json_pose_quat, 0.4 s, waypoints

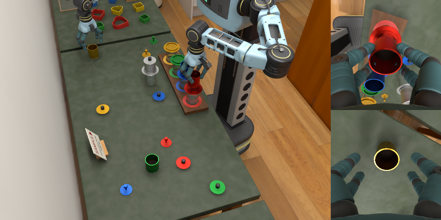R 585 -359 86, -1 0 -100, -99 -17 1, 80, tips 19 -48 131, 19 48 131, -19 48 131, -19 -48 131. L 357 197 170, 0 0 -100, 100 0 0, 33, tips 19 24 130, 19 -25 131, -19 -26 131, -19 25 131. Base. Camera 1029 1016 1128, -36 -56 -74, -84 54 0
{"right": {"position": [0.585, -0.359, 0.086], "rotation": [0.001, 0.764, -0.645, -0.004], "gripper": 0.080, "thumb": [0.019, -0.048, 0.131], "index": [0.019, 0.048, 0.131], "middle": [-0.019, 0.048, 0.131], "ring": [-0.019, -0.048, 0.131]}, "left": {"position": [0.357, 0.197, 0.170], "rotation": [0.001, -0.708, -0.706, 0.001], "gripper": 0.033, "thumb": [0.019, 0.024, 0.130], "index": [0.019, -0.025, 0.131], "middle": [-0.019, -0.026, 0.131], "ring": [-0.019, 0.025, 0.131]}, "base": [0.000, 0.000, 0.000]}

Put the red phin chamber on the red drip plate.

{"right": {"position": [0.588, -0.359, 0.081], "rotation": [0.002, 0.765, -0.644, 0.001], "gripper": 0.081, "thumb": [0.019, -0.049, 0.131]}, "left": {"position": [0.356, 0.197, 0.167], "rotation": [0.000, -0.708, -0.706, 0.003], "gripper": 0.018, "thumb": [0.019, 0.012, 0.127], "index": [0.019, -0.006, 0.125], "middle": [-0.019, -0.006, 0.125], "ring": [-0.019, 0.006, 0.125]}}
